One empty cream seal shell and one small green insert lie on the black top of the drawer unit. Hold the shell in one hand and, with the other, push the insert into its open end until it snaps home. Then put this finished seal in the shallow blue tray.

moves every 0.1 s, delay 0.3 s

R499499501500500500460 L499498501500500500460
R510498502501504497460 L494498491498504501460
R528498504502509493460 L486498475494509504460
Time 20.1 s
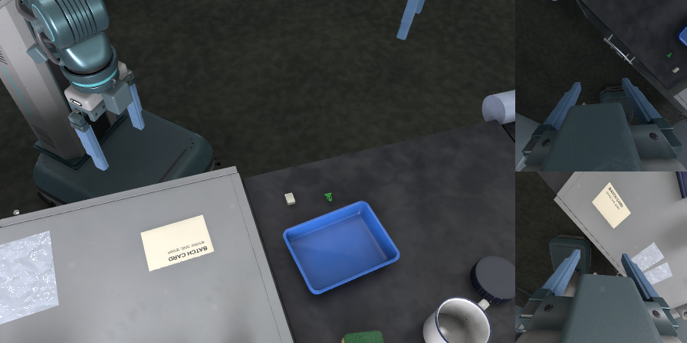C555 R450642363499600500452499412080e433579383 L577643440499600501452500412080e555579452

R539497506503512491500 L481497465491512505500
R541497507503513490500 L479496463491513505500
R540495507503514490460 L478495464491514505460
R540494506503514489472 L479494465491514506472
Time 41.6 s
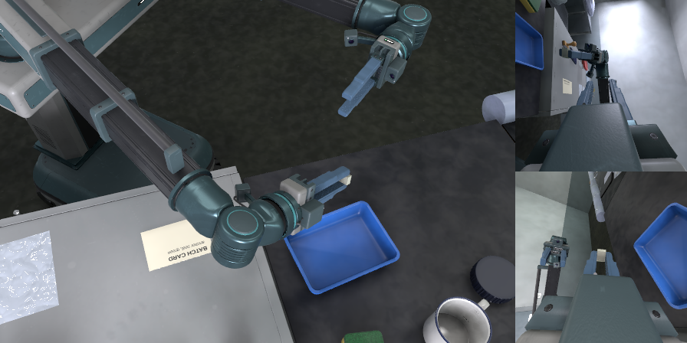C555 R541663360571539558491588453015e479639343 L538639383440500420500400500030e554639447

R502522490482505505500
R502520491482505505500
R501517491482506505500
R501515491482506505500
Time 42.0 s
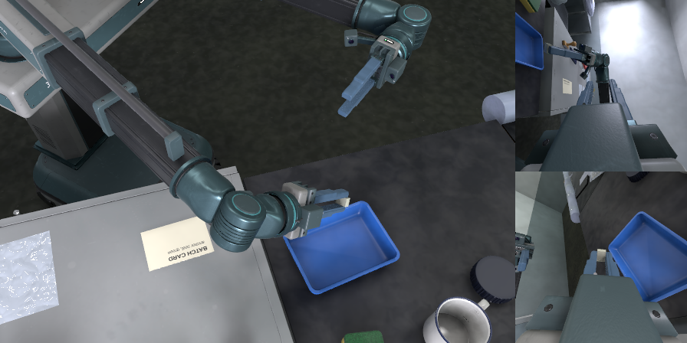C555 R542674356572557540482571432015e479639350 L538639383440500420500400500030e554639447

R501514492482506505500
R502512493482506506500
R501510493483507506500 L499498501
R501508493483507507500
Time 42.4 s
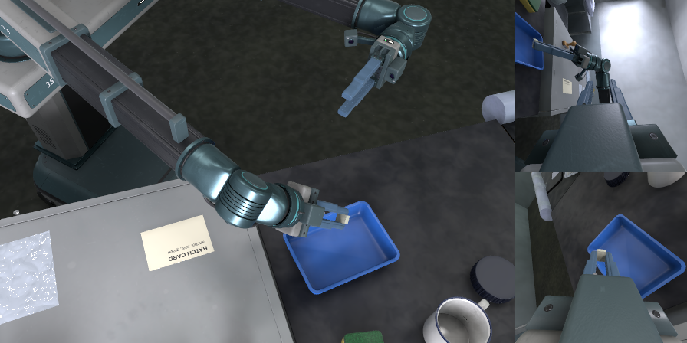C555 R543682352570569517471549418015e480639359 L538639383440500420500400500030e554639447

R501506493483508507500
R501504494484509508500
R500502496486508508500
R500501498489507507500
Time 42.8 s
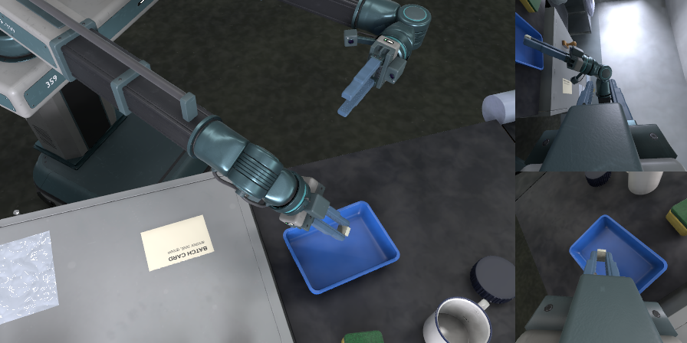C555 R544687349563577492459524412015e485639370 L538639383440500420500400500030e554639447

R499500499492506505500
R499499500496504503500
hold
R500498501
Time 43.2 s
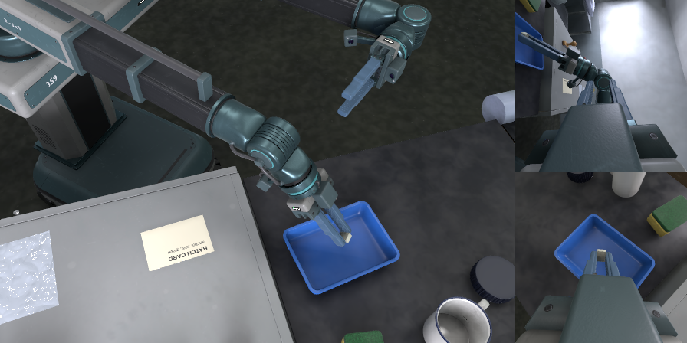C555 R544689347552580470448502415015e490639380 L538639383440500420500400500030e554639447

hold
hold
hold
R500506499504500506500
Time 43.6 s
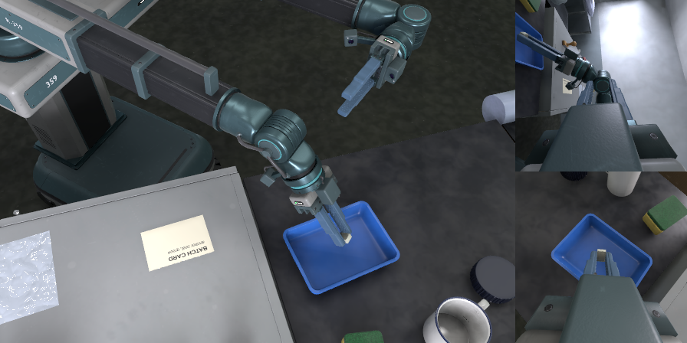C555 R544689347550580467446499416015e491639380 L538639383440500420500400500030e554639447

R501514497507500511500
R502516497509500514500
R501515498509500514500
R500512498509500514500
R500510498509500513500
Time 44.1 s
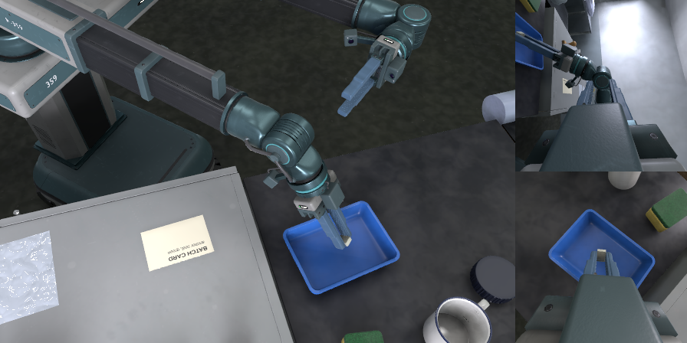C555 R545693346542587473446499416015e498639375 L538639383440500420500400500030e554639447

R500507499507500511500
R499503500505500508500
R499500501503500504500
hold
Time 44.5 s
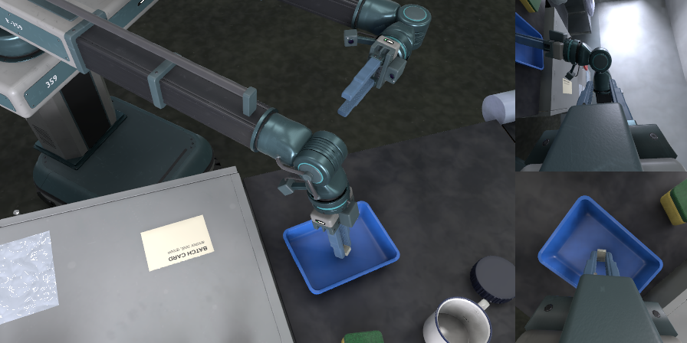C555 R545699345523596485446500416015e510639367 L538639383440500420500400500030e554639447

hold
R499499501500500500515
hold
hold
